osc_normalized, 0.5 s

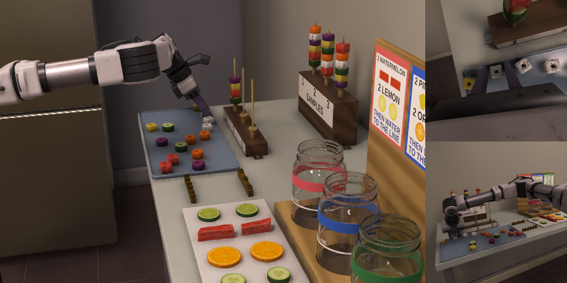R 713 430 26, 49 10 -86, 20 -98 0, 36. Base. Camera 839 -1265 643, -6 92 -39, 100 5 -4

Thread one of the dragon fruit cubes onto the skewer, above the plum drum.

[-0.001, 0.000, 0.022, 0.000, 0.000, 0.000, 0.66, 0.000, 0.000, 0.000]
